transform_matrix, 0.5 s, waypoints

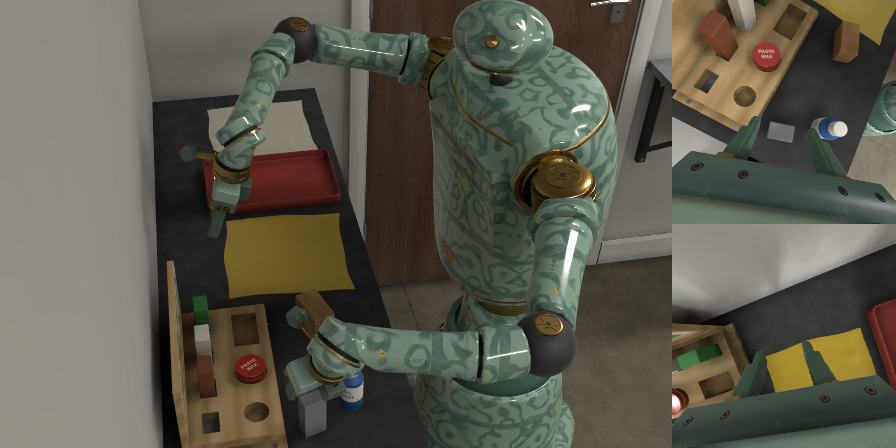R 605 -121 982, 29 -10 -95, -29 -96 1, 50. L 544 310 952, 6 -47 -88, -99 -13 0, 64. Base. Camera 819 1217 2047, -26 -74 -63, -95 33 0
right matrix: 0.913 -0.293 0.285 0.605 -0.275 -0.956 -0.102 -0.121 0.303 0.014 -0.953 0.982; gripper: 0.050
left matrix: 0.112 -0.992 0.060 0.544 -0.873 -0.127 -0.471 0.310 0.475 0.000 -0.880 0.952; gripper: 0.064
base: 0.000 0.000 0.000

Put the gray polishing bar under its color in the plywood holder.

right matrix: 0.913 -0.293 0.285 0.604 -0.275 -0.956 -0.102 -0.121 0.302 0.014 -0.953 0.983
left matrix: 0.116 -0.991 0.060 0.545 -0.873 -0.130 -0.469 0.305 0.473 0.001 -0.881 0.902
